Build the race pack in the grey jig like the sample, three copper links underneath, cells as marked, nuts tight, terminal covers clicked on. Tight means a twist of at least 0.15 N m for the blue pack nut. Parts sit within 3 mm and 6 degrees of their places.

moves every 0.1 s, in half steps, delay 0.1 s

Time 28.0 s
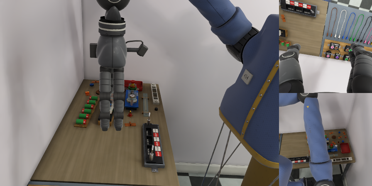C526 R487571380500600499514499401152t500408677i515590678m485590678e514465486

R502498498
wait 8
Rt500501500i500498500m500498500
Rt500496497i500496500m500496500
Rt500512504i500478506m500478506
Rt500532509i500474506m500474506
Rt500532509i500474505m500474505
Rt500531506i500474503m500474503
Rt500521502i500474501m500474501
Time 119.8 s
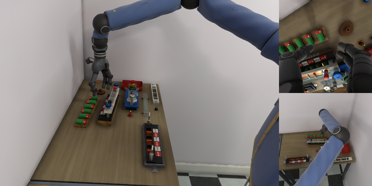C526 R457633525501600500547500588075t500451677i515548678m485548678e562509531

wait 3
Rt500513500i500491500m500502500
Rt500511501i500492501
Rt500511501i500493501
Rt500510500i500493501
Rt500511499i500492500
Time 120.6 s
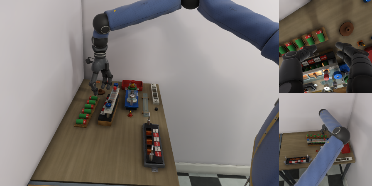C526 R457633525500600500547500588060t500463678i515540679m485550678e562509531

Rt500511499i500491500
Rt500510499i500491499
Ri500491499
Ri500492499
hold
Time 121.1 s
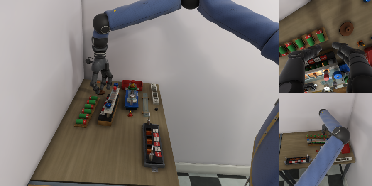C526 R457633525500600500547500588040t500477677i515528678m485550678e562509531

hold
R496488496
R490484494500498500500i500499500
R476500490500494500500
R468524489500494500500e464542479
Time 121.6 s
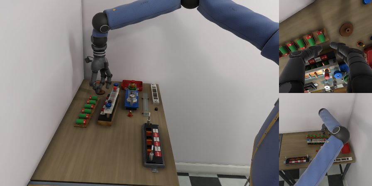C526 R455631524500600500546500589036t500478676i515523678m485550678e559510528

R474540490502494500500e472560494
R486546496
R496540498500498502500
R502530496
R502514496
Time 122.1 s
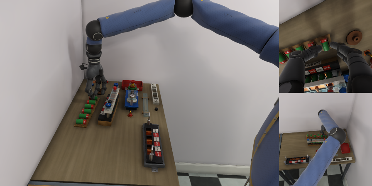C526 R450643523500600500542500591036t500478676i515523678m485550678e555520528

hold
hold
Rt500499501
Rt500498501
hold
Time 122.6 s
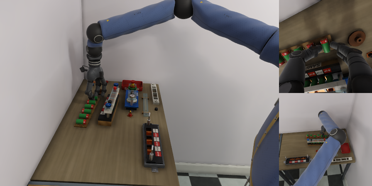C526 R450644523500600500542500591035t500479677i515523678m485550678e555520528

R502500498t500497501
R502502498
R500504496
R500496496t500496501
hold
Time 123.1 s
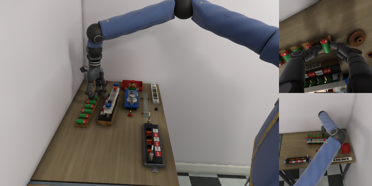C526 R450644523500600500543500591036t500478677i515523678m485550678e555521528

Rt500495501
hold
Rt500497500
Rt500499500
Rt500501500
